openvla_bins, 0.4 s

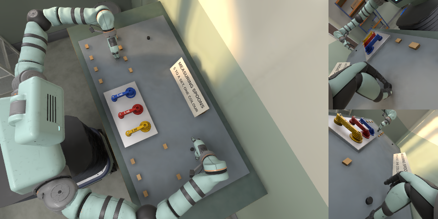R 138 177 831, -8 29 95, -17 -95 28, 59, tips 13 -10 103, 13 87 105, 5 37 62. L -262 -287 983, -8 29 95, -42 -88 23, 5, tips 13 -27 104, 13 -53 105, 5 -37 59. Base. Camera 898, 8 -29 -95

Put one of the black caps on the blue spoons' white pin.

128 128 128 128 128 128 189 128 128 128 128 128 128 128 128 128 131 124 92 128 128 128 0 128 128 128 128 128 128 128 128 126 128 128 128
